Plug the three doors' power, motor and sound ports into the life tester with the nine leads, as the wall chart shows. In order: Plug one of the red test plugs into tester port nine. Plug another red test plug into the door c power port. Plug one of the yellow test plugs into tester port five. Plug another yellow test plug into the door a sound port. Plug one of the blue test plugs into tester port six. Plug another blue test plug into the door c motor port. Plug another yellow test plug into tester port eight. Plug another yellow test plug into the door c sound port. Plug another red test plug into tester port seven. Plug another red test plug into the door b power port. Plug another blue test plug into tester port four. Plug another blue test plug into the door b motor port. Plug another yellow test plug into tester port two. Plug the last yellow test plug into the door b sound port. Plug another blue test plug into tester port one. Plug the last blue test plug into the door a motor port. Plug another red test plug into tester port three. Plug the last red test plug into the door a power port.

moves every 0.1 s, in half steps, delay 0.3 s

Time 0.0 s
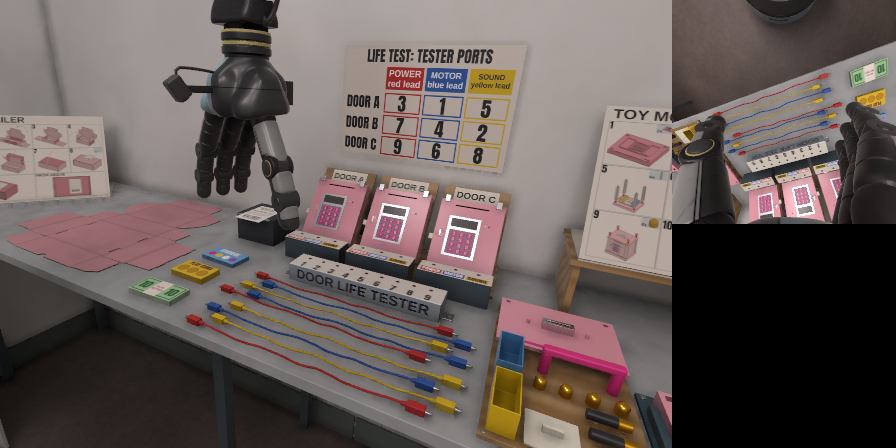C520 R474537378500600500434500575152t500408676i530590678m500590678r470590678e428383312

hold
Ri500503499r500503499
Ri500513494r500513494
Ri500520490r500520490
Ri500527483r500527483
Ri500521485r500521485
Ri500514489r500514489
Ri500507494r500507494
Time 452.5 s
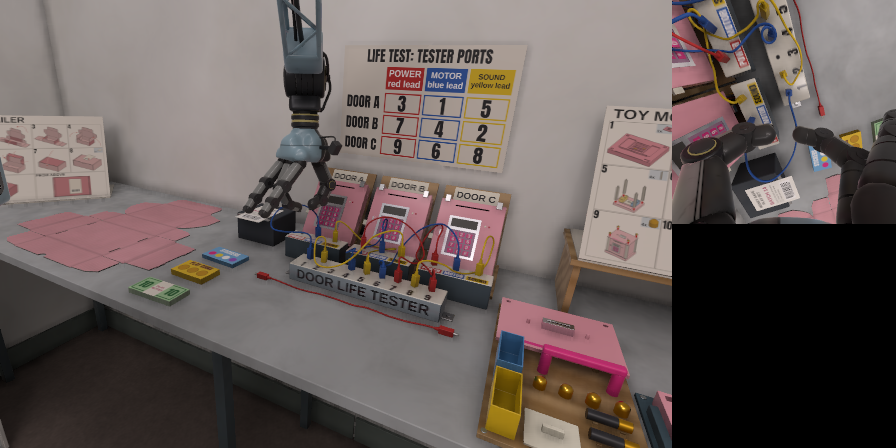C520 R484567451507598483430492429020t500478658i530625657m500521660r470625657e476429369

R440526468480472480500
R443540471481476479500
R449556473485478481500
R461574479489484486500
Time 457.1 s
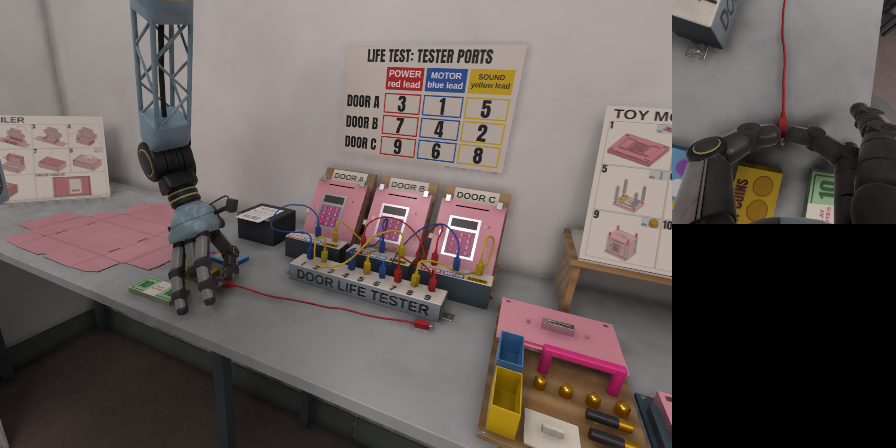C520 R448598423544586474474485405005t500483657i530595676m500512660r470599674e442437388

Rt500504498m500494497r500499500
Rt500499500m500500501r500500499
Rm500501500r500501500
Rt500499500r500500501
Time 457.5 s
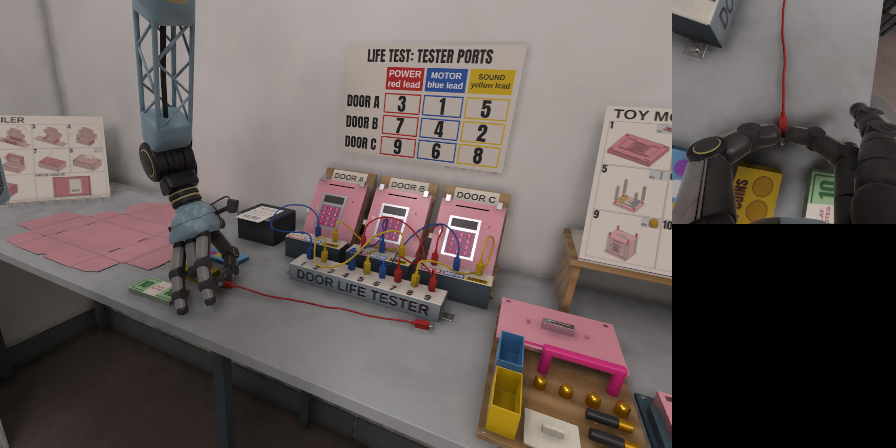C520 R448598423544586474474484405005t500483657i530595676m500512660r470599674e442437388

Rt500499500m500500499r500499501
Rt500497500m500502499
Rt500493500i500510495m500507499r500506497
Rt500494500i500517491r500513492
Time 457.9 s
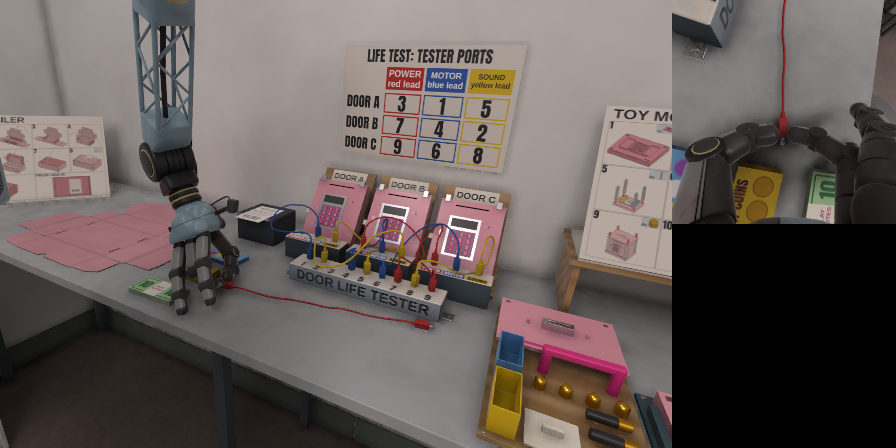C520 R448598423544586474474485405009t500482658i530595676m500514660r470600674e442437388

Rt500497500i500517490m500505500r500521486
Rt500501500i500516489r500518487
Rt500501500i500514490r500517487
R500498500i500511492r500507494
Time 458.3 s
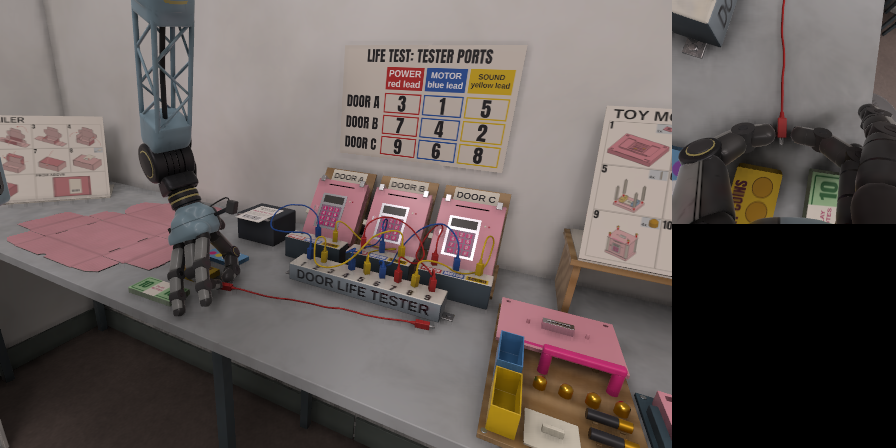C520 R448599423545586475473486405021t500476658i530609669m500520659r470612666e442438388

R501490502i500506495r500502499
R502480503500502500500
R502472503500510500500i500502498
R502470503500518500500
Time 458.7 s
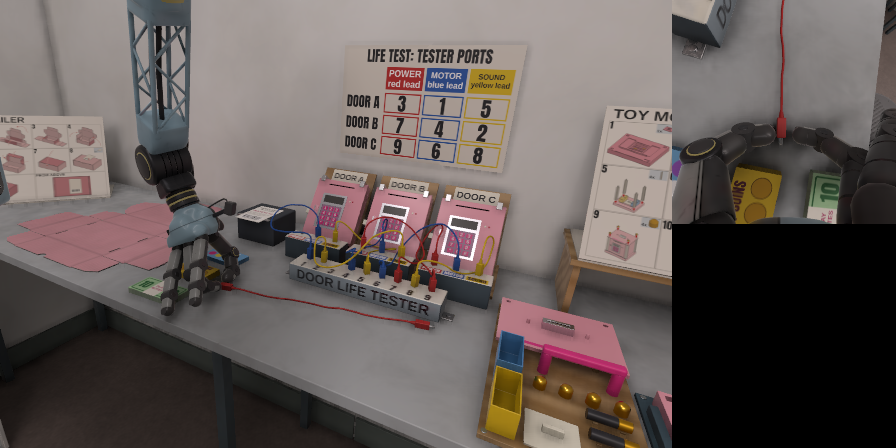C520 R448598423545586476473488404020t500477657i530624658m500521660r470626656e441436388

R502480503499526498500
R504490502499532498500
R504498502499536498500
R504498502499538498500
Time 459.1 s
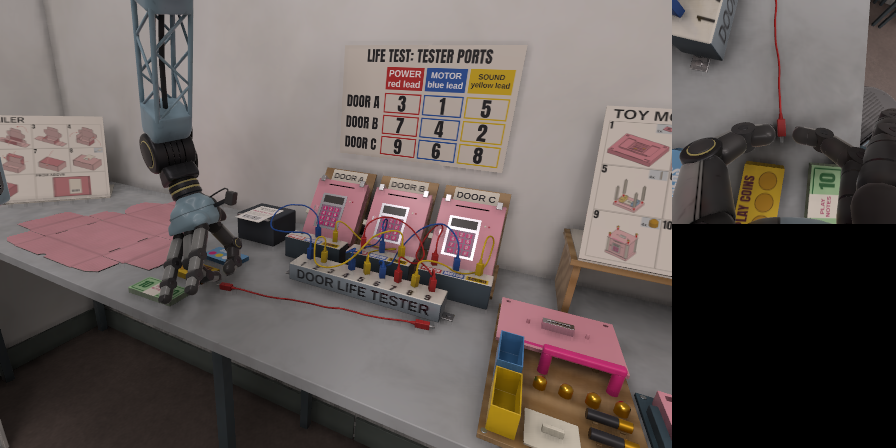C520 R449593423543586471462488408020t500477657i530623659m500521660r470625657e443434386

R503498500499538498500
R504500499499538498500
R506500501500538500500
R506498501500538500500
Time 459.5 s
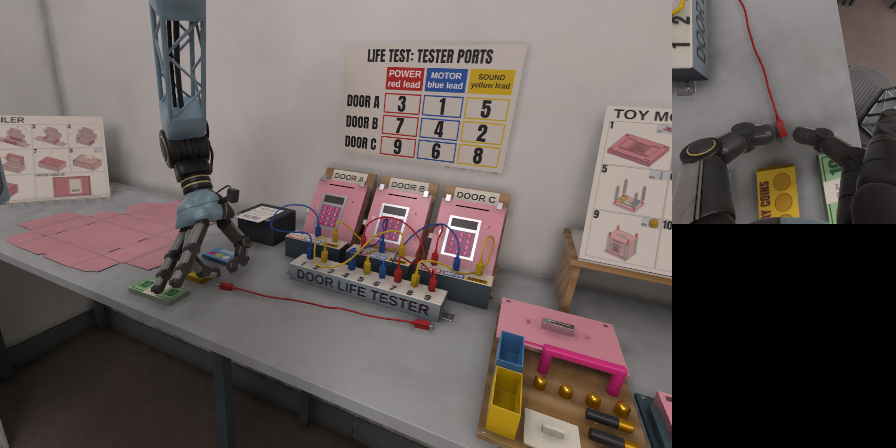C520 R449592423534585460438488422020t500477657i530623659m500521660r470625657e446438387

R504498499499538498500
R504498499497538500500
R504498499498538501500
R504498499498540501500
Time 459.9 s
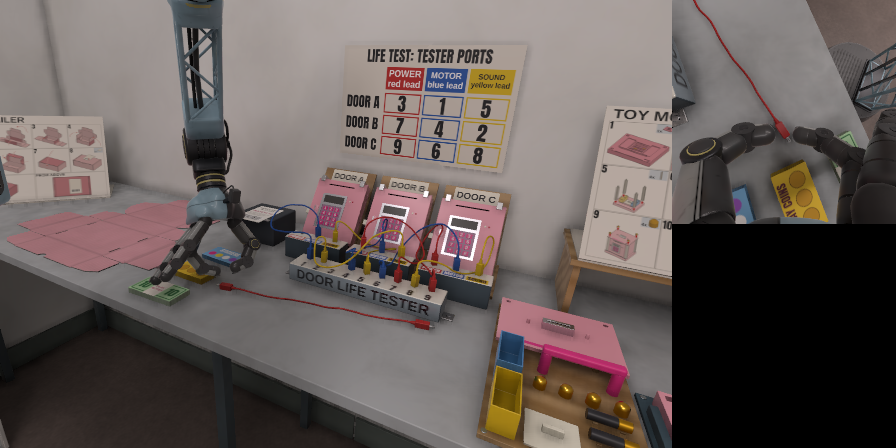C520 R450592423522585451418489443020t500477657i530623659m500521660r470625657e451441387

R504498499498540501500
R504498499498538501500
R506498498498538501500
R506498498498538501500
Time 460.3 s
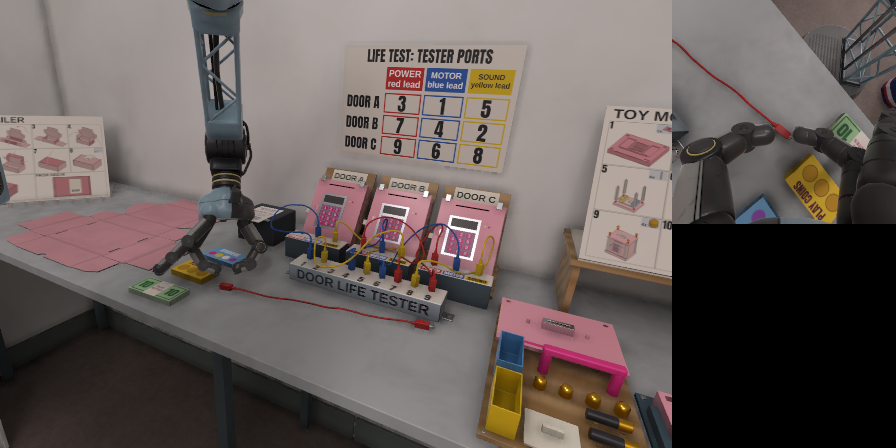C520 R450592423507584446406488469020t500477657i530623659m500521660r470625657e457444386

R504500499498538501500
R504500499498538501500
R506498498497538502500
R508498497497538502500
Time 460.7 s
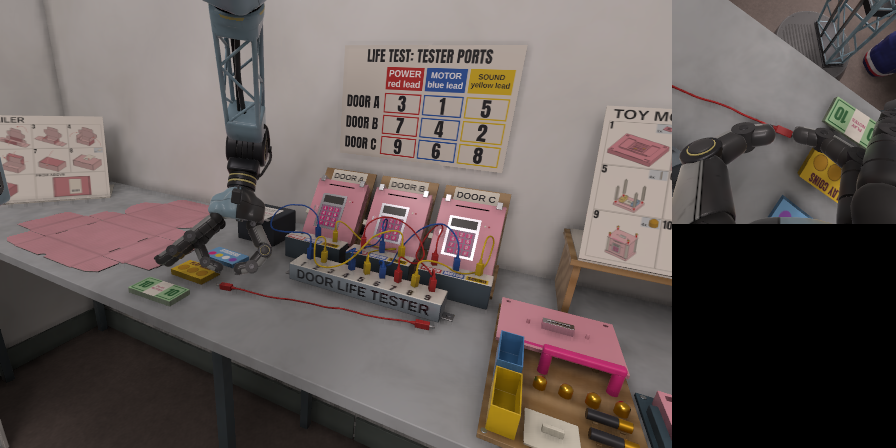C520 R451592423491583445401488497020t500477657i530623659m500521660r470625657e463446384

R506500498498538501500
R505500496498538501500
R505498496500538503500
R505498496498538504500
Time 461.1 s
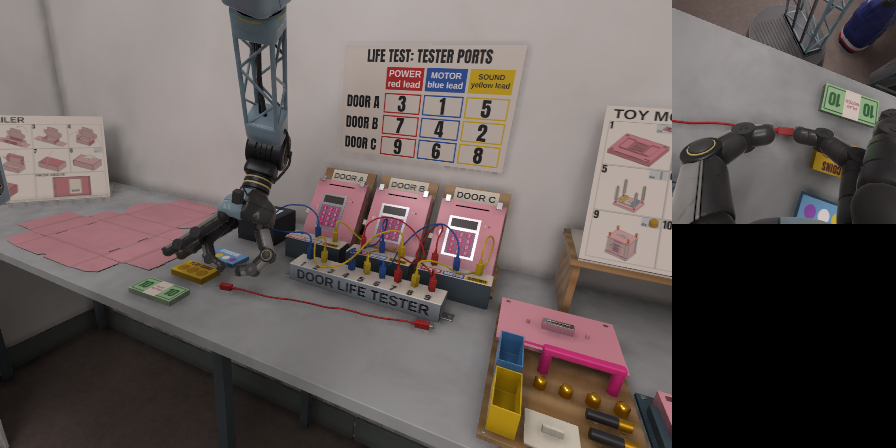C520 R451591423476582449404488526020t500477657i530623659m500521660r470625657e470447381

R505500496498538504500
R505500496500538503500
R505500496500538503500
R505498496498540504500e529488475
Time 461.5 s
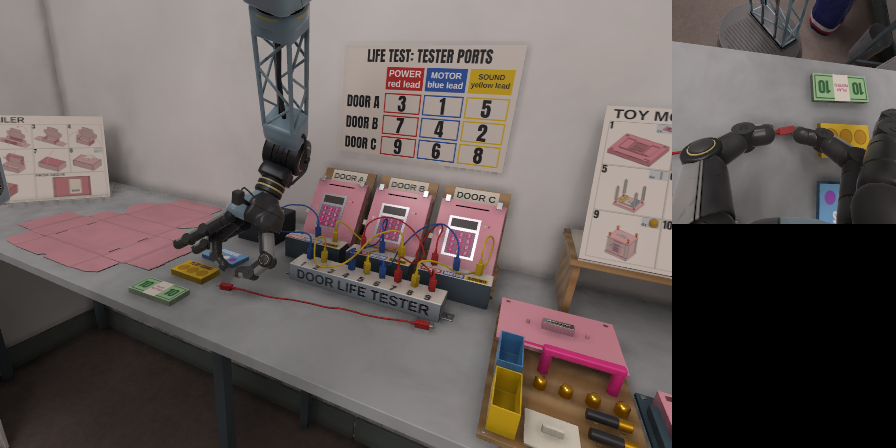C520 R452591422461581456415487552020t500477657i530623659m500521660r470625657e477447376

R505500496498540504500
R505500496500538503500
R504500495500538503500
R504498495501538504500
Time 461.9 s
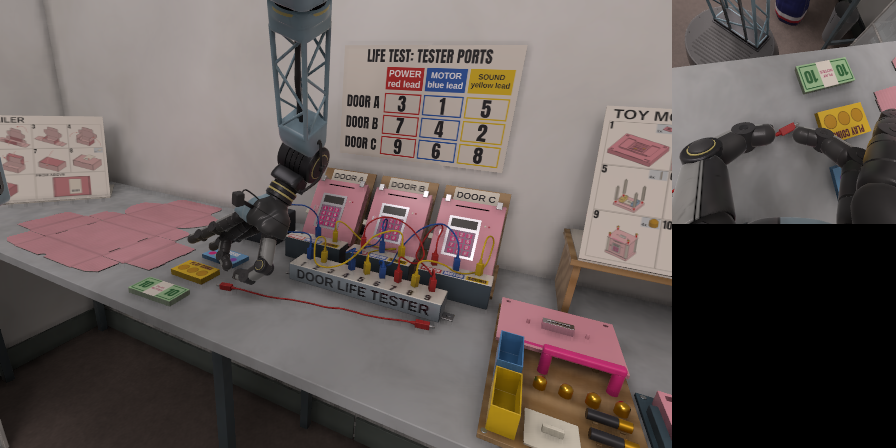C520 R452591422449580469434486574020t500477657i530623659m500521660r470625657e483444371

R504500495501538504500
R505500494501538504500
R504500495501538504500
R504500495501538504500
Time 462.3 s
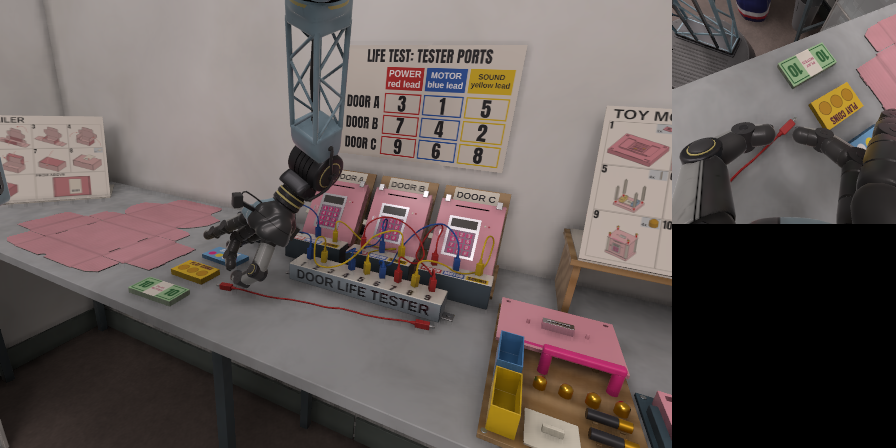C520 R453591421440579484458486589020t500477657i530623659m500521660r470625657e491442364

R504502495501538504500
R501502494501538504500
R501504494501538504500
R502504493501538504500
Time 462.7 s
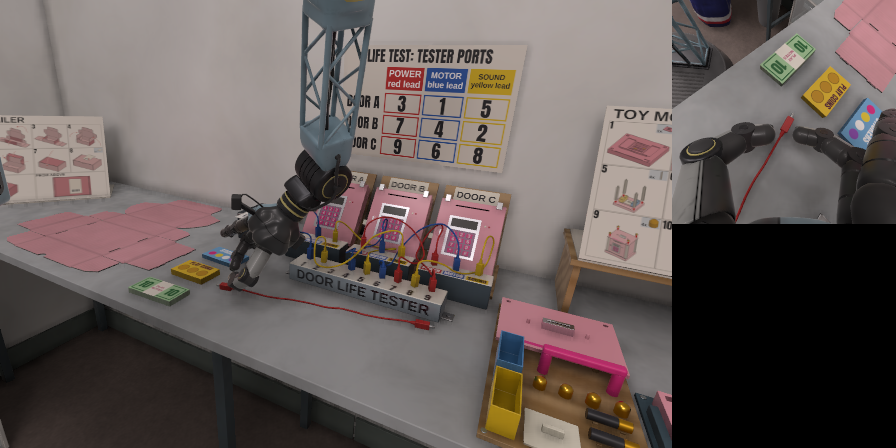C520 R454592421436577502485485598020t500477657i530623659m500521660r470625657e498440356

R504504495501538504500
R501502494502534503500
R499502496501524502500
R500502497501516502500
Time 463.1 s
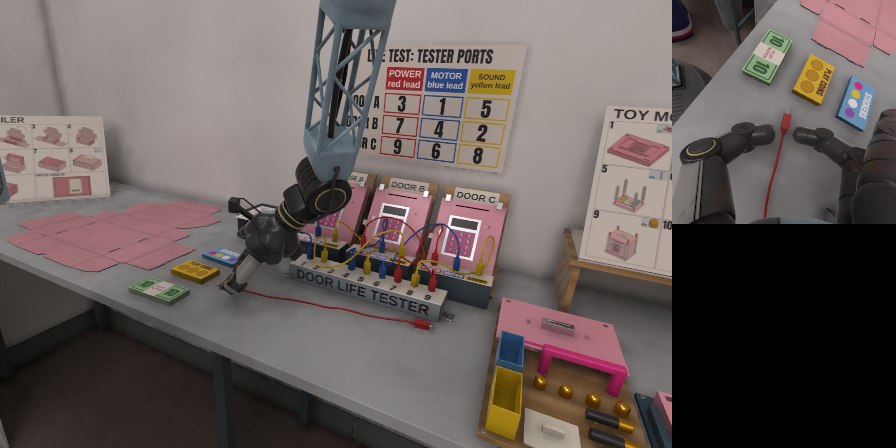C520 R454593420437575520513485598020t500477657i530623659m500521660r470625657e506440347

R500500500
hold
hold
hold
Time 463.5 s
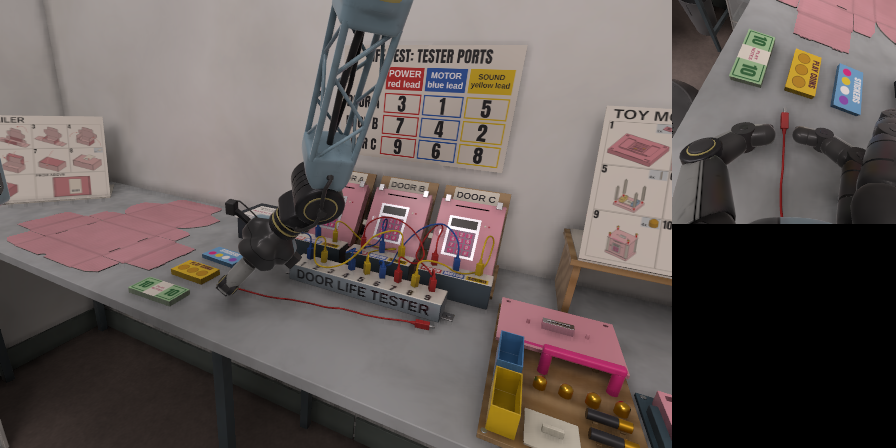C520 R454593420440574529526485595020t500477657i530623659m500521660r470625657e511442342

R494508505498500501500
R486518511497498500500
R482526513497498500500
R484526512497498500500
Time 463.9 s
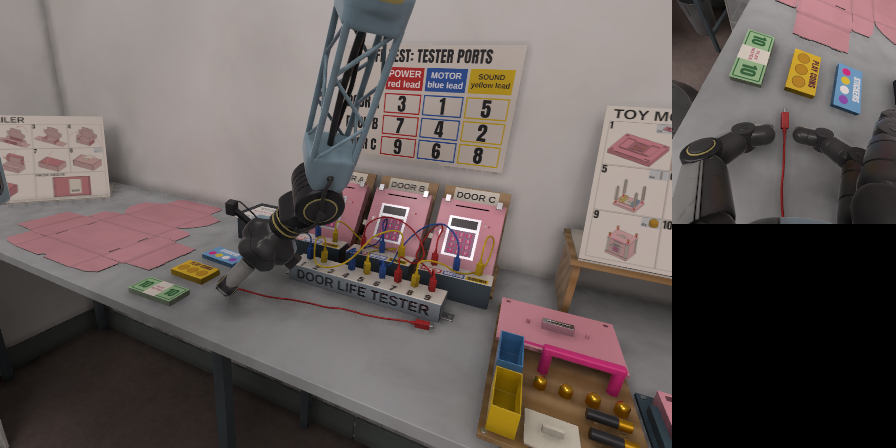C520 R453593420439574529526485595020t500477657i530623659m500521660r470625657e511442342

R490520507
R495512504
R500506500500500500500
hold
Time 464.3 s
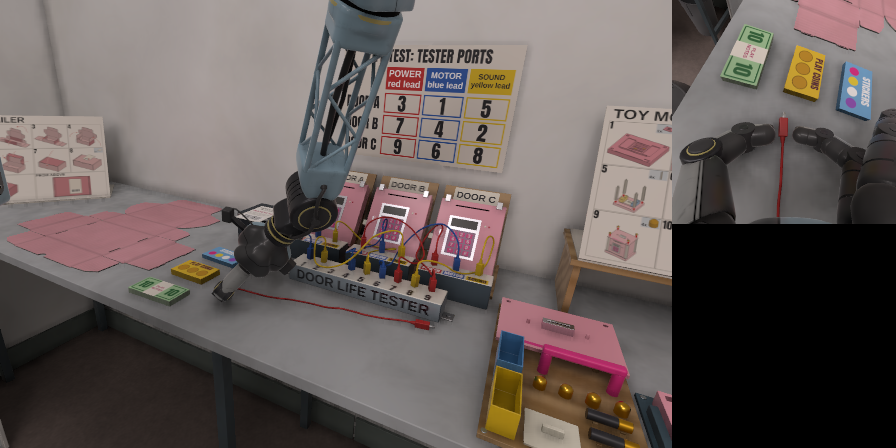C520 R450599423439575526525487596020t500477657i530623659m500521660r470625657e509446347

Rt500500501
hold
Rt500501501i500502498m500499500
R500504500501500502500t500504501m500496501
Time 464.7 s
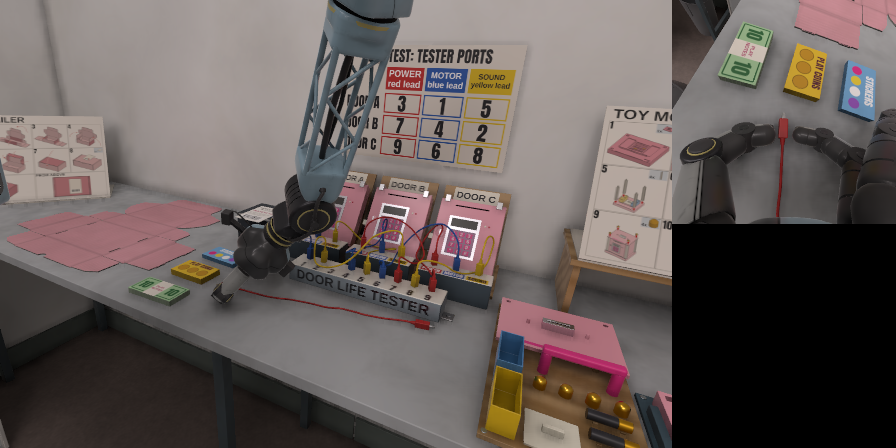C520 R450599423439575526525487596020t500478657i530623659m500521660r470625657e509447348

R498506501
R498506501501500502500t500503501m500495500
Rt500503501m500495500
R500504503m500495500
Rt500502501m500498500
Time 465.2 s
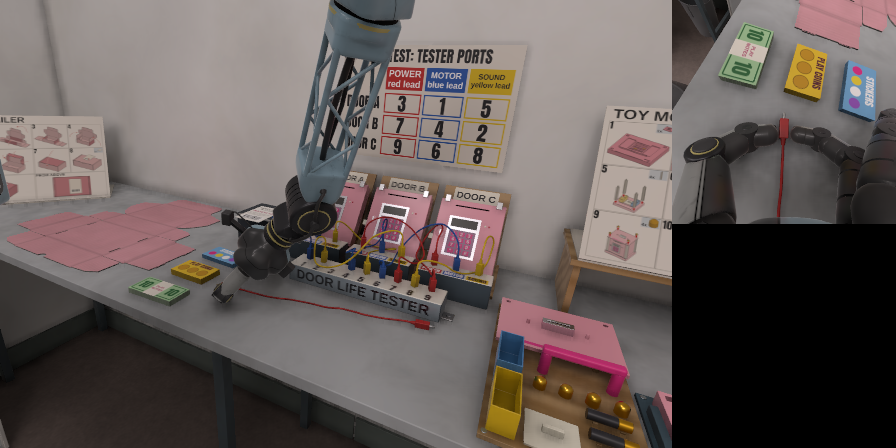C520 R450599423438574526525487596012t500482657i530622659m500517660r470625657e509448347

Rt500502498i500501499m500492495r500497502
R500502500t500508495i500498502m500483489r500494505
R499490498t500512492i500494505m500476484r500493506
R499474496i500492506m500479486r500492506e493478498
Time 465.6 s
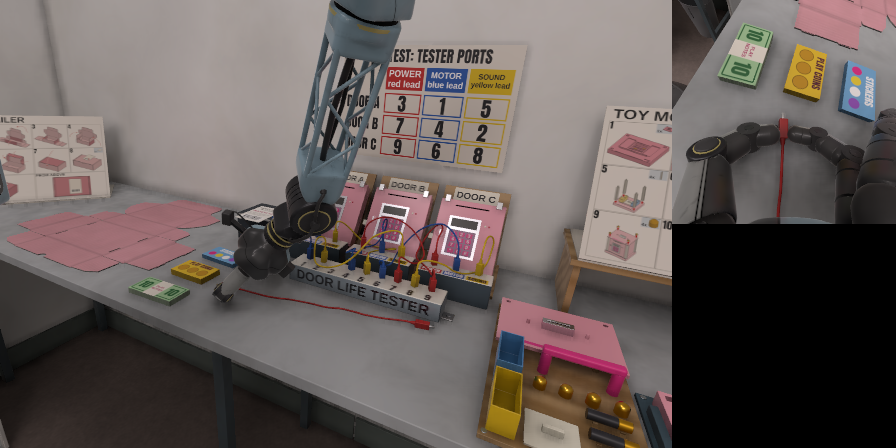C520 R450599423438574526525487596008t500483657i530622660m500514660r470624658e509448348

R499464496t500513493i500491506m500479488r500492506
R499466496t500510496i500493505m500484492r500492506
R498480497t500506497i500497502m500490495r500492505
Rt500506497m500490495r500492505
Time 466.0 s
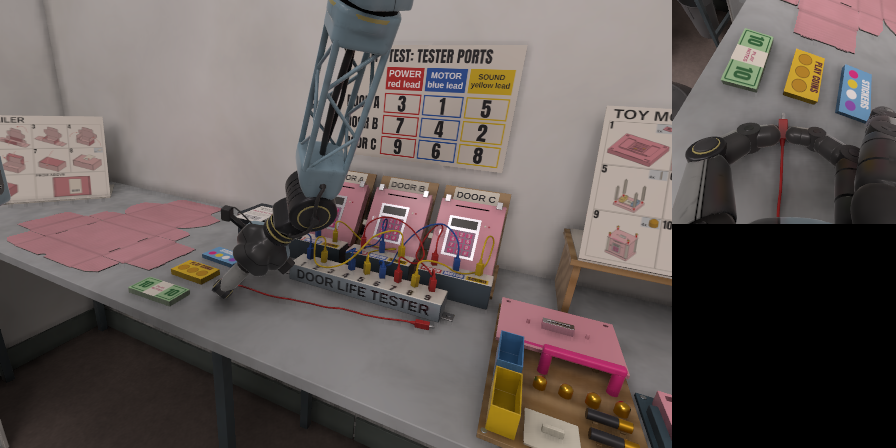C520 R450595423438574526525487596005t500483656i530610669m500512659r470615665e508443347

Rr500492505
Rr500492505
Ri500503498r500492504
R499498498500498500500
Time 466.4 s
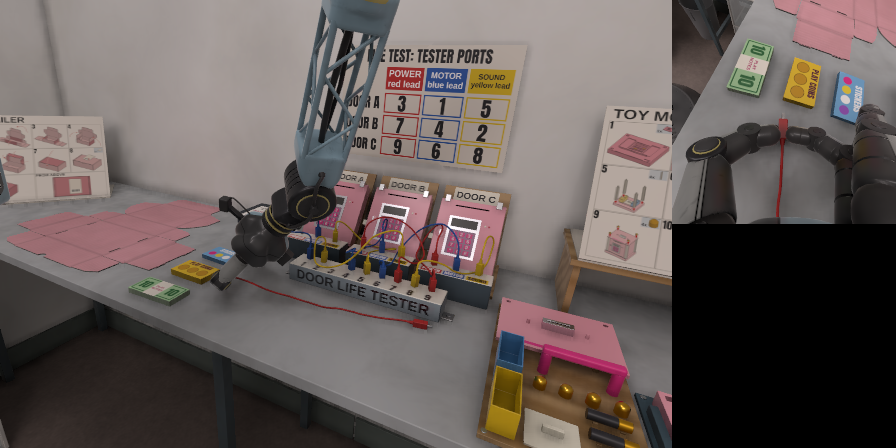C520 R449592422438574526525487596005t500484657i530604673m500512660r470605671e508441346

R486496495499496498500
R468492491499494496500r500497501
R439484486498488491500
R415478481496482488500
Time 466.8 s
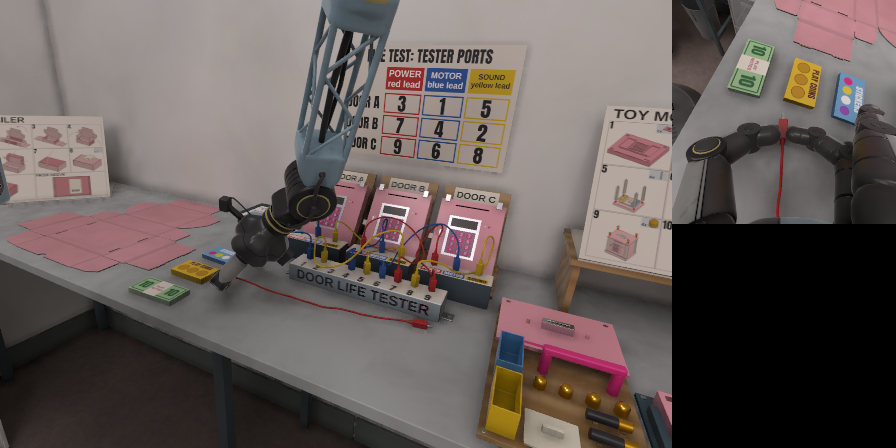C520 R449592422438574525524487596006t500483657i530604673m500512660r470597675e507440346

R402478477496478485500t500507496m500489494
R395480474497474482500
R395484474498472481500t500506497m500490495
R393486475498472481500t500507496m500489494
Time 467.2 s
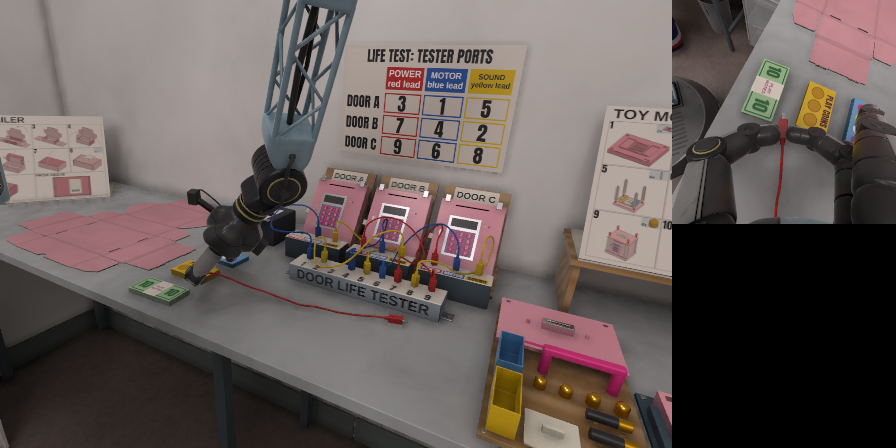C520 R432588418442579517511487599005t500484657i530604673m500512660r470595676e496432354

R402488477498472481500t500506497
R410488478500472480500t500508496m500487493
R417488480503472480500t500509495m500485492e383458534
R419488479503470480500t500511494m500483490e387462526
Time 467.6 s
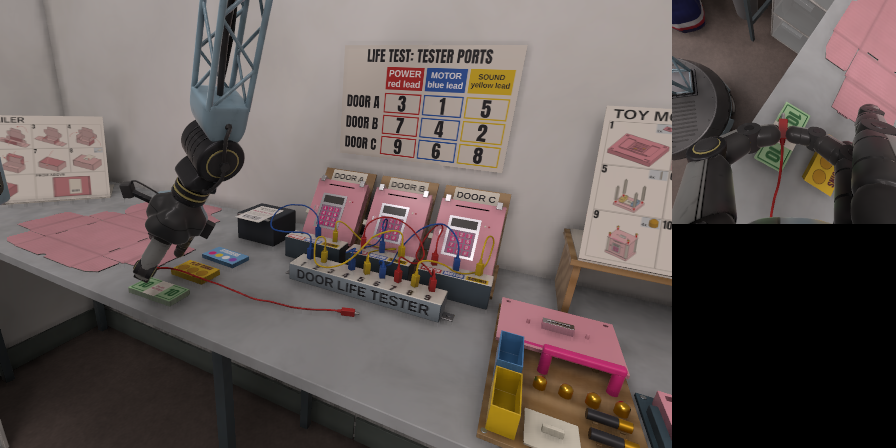C520 R410586413450587505489488599005t500484657i530605673m500512660r470595676e473421366

R428488482504470479500r500499501e386464519
R435488484504472479500t500511493m500482489e390466513
R445488487505472481500t500513492m500480487e389466506
R452488489508472481500t500514491m500477485e384466500
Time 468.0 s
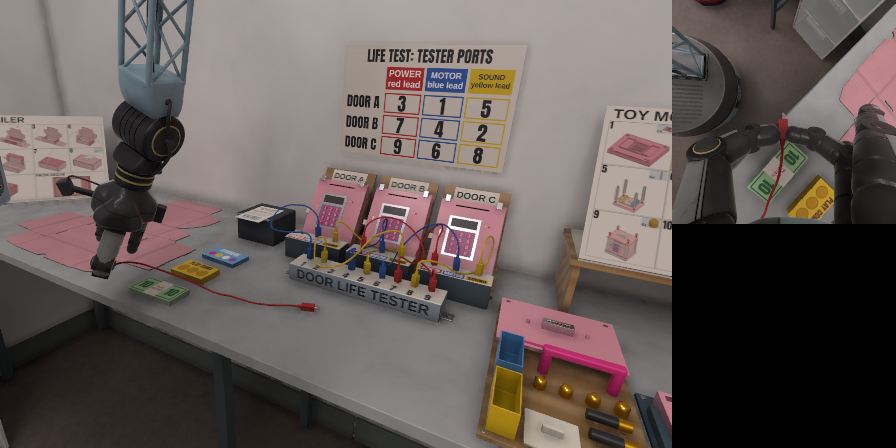C520 R394583408463593498467489594005t500484657i530605673m500512660r470595676e449413372

R456488488508472481500e382466494
R464488489511470482500t500515491m500476485e385468487
R473488491511468482500r500500499
R480488493513466480500
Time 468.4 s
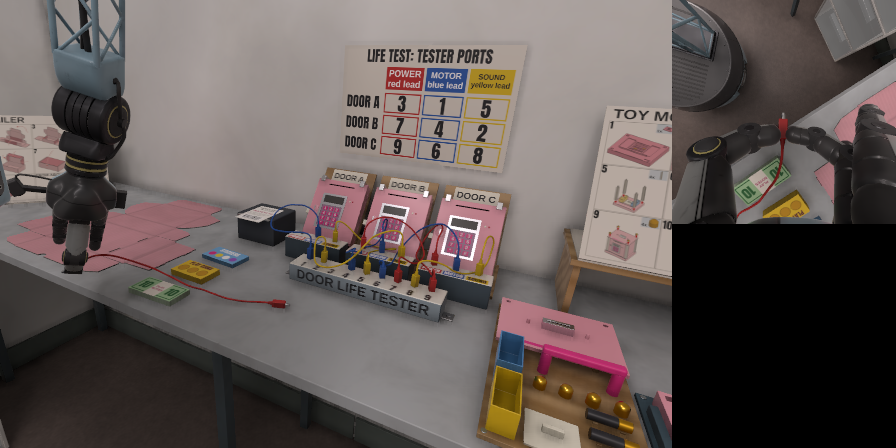C520 R383581406477597497447490584005t500484657i530605672m500512660r470594677e426406372

R489488496514466482500
R500488497515468484500
R512488499518468484500
R520488503519468485500
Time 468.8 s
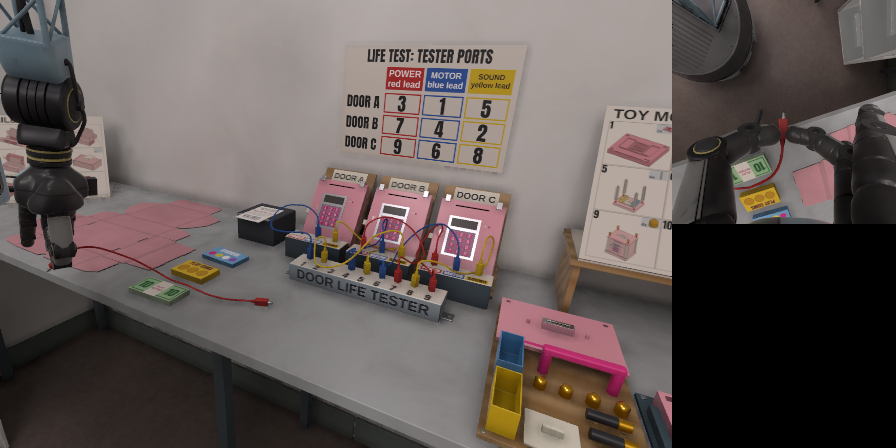C520 R379579405490599502427491567005t500484657i530605672m500512660r470594676e406400368

R528488504519468485500
R540488507519468488500
R548488507519468488500t500514491m500479487r500500501
R558490511522468489500t500516490m500476485
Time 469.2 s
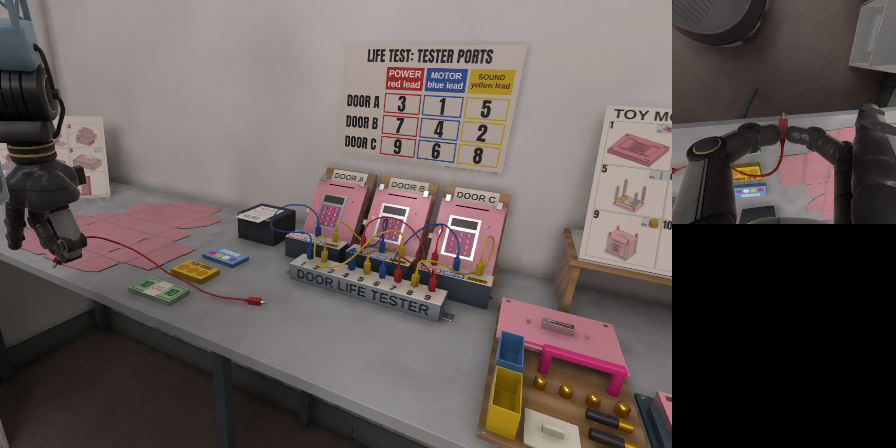C520 R383576406498599513412492547005t500484657i530605672m500512660r470594676e393396362

R565490513523468490500
R578490516522468493500
R589490518521468494500
R596490520522468496500
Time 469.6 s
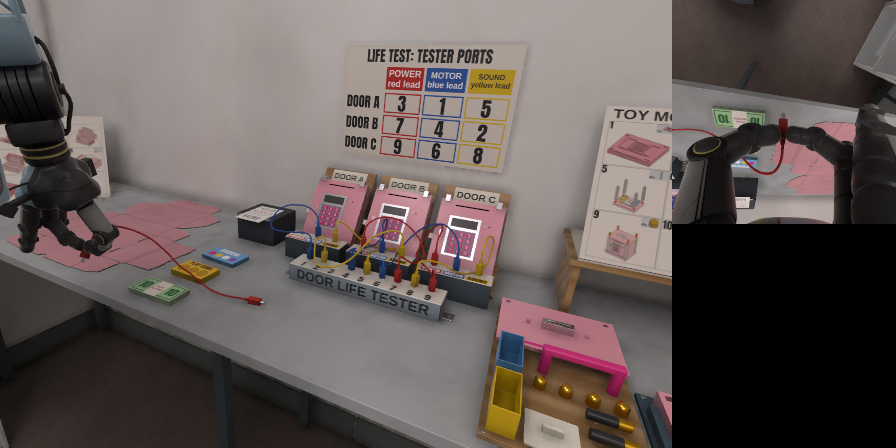C520 R395574408500596528403494523005t500484657i530605672m500512660r470594677e389395360

R599492521522470499500
R604492521522472499500
R608492523520472500500
R607490525518474501500
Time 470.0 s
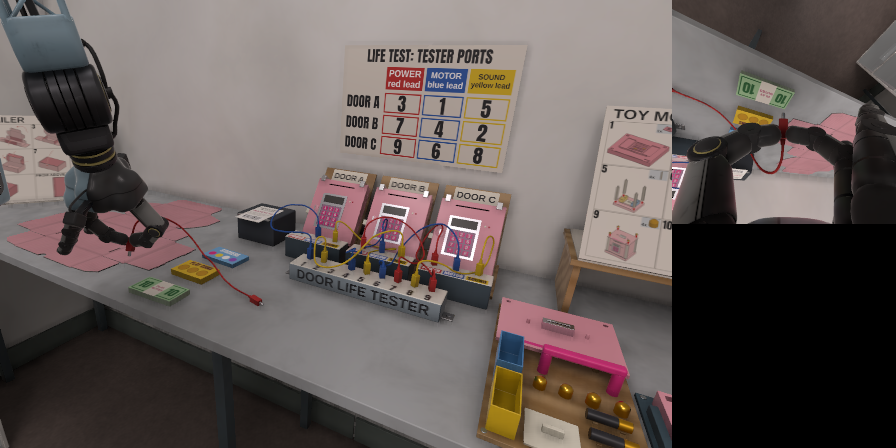C520 R415572413494591542400495498005t500484657i530605672m500512660r470594677e399396363

R609492525517476502500
R609492525518476504500
R608492526516476505500e601528511
R609492525515478504500e594530509
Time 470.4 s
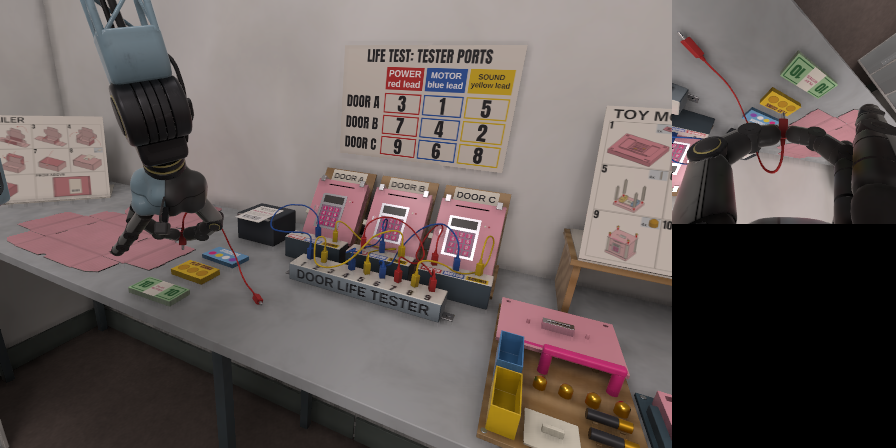C520 R438570418485585551403496477005t500484657i530605672m500512660r470594677e420399367

R608492526515478504500e592534505
R609494525514480505500t500514491m500478486e589538505
R608494526512480506500m500477486e586542505
R608494526512480506500m500478486e584546504
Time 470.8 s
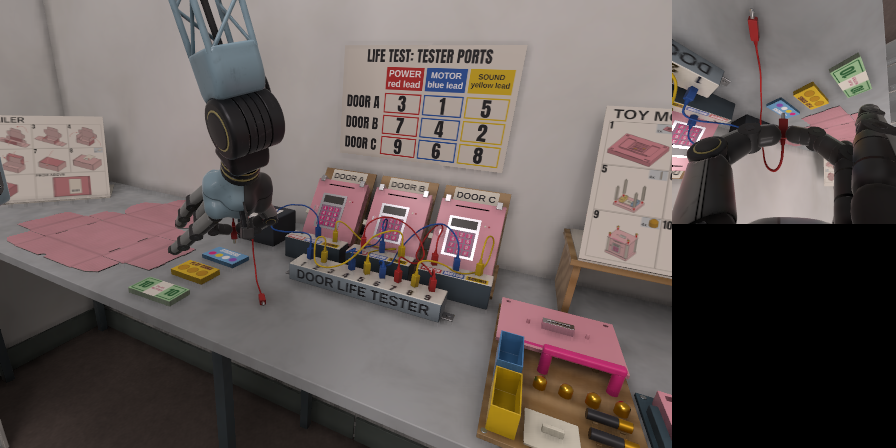C520 R461568424473578557408497460005t500484657i530605672m500512660r470594677e441405369

R611494527512482506500t500511493i500502499m500483490r500498500e582552503
R609494528512482506500t500508495i500501499m500488494r500497501e578554501
R605496526512482506500i500502499r500499500e576558500
R593508523511486504500t500507496m500489495r500501500e570564502
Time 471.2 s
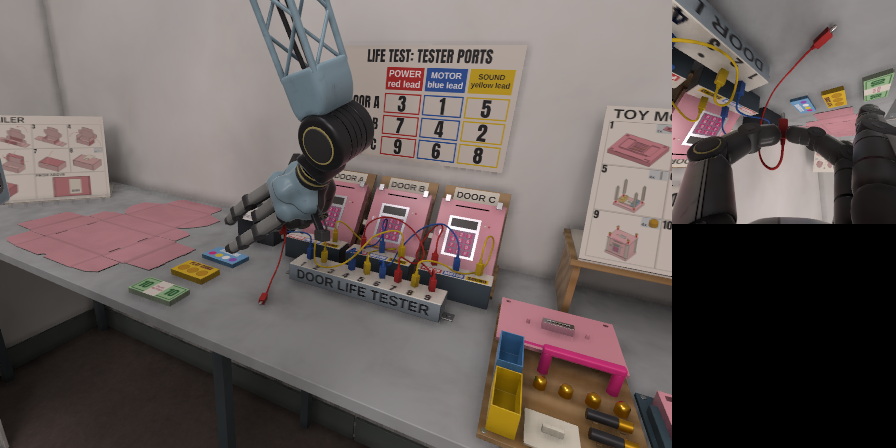C520 R484567429461572558415497447005t500484657i530605672m500512660r470593677e459415369

R577522519509490506500t500509495i500499500m500486493r500502499e564566504
R547544512505494504500t500511494i500500499m500484491
R525562506503498500500t500508495i500499501m500488494
R507556502503500500500t500509495i500495503m500486493
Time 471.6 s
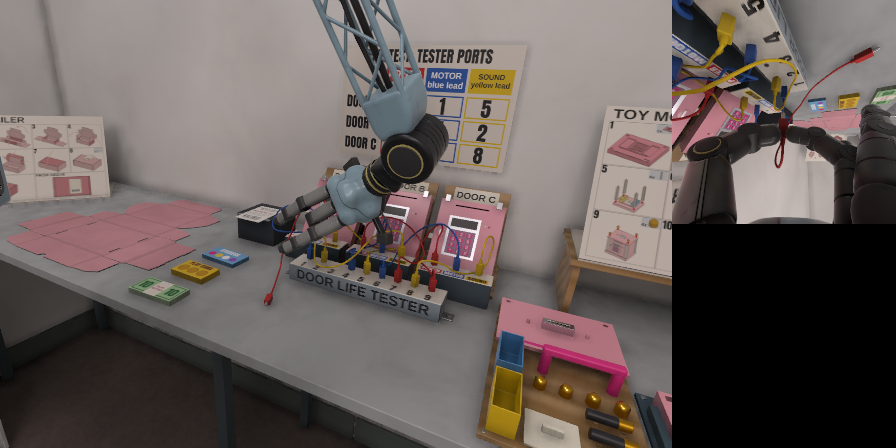C520 R503568434451566557422497437005t500484657i530606672m500512661r470593677e473428370

R500538500t500508495i500495503m500488493
R499520498t500508496i500501499m500486492
Rt500507496
R500502500i500510494m500487493
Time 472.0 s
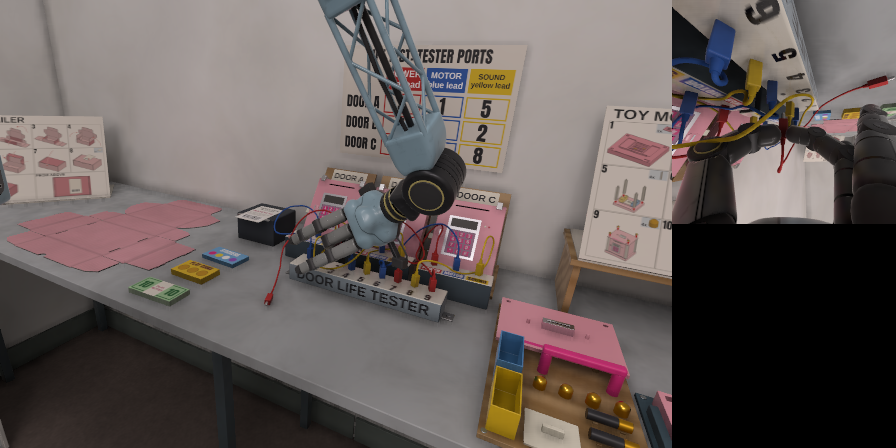C520 R506580435450565557423497436005t500484657i530599676m500512661r470594677e479439372

R500500500
hold
hold
hold
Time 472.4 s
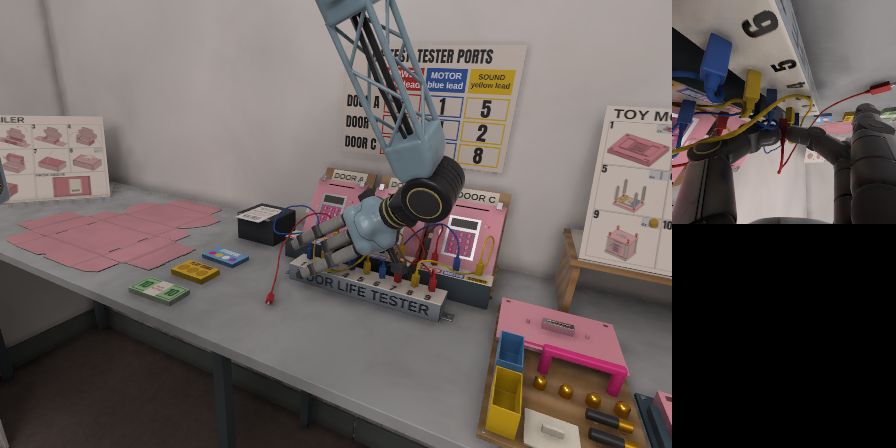C520 R506581435450565558423498436005t500484658i530603673m500512661r470594677e479439372

hold
hold
R502508499504500502500
R503518498505498504500
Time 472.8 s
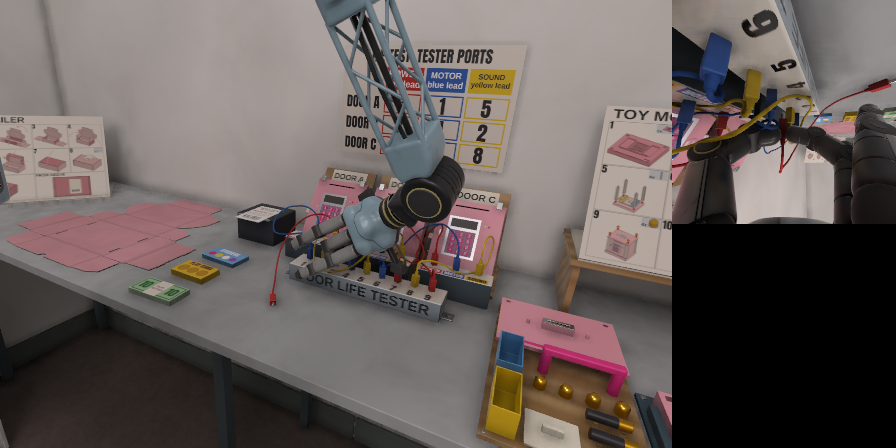C520 R506581435450565558423498436005t500484658i530604673m500512661r470594677e479439372

R503524498505498504500t500508496m500486492r500501500
R502524499504500502500
R500518500t500510495m500483490
R500514500501500502500t500511494m500481489
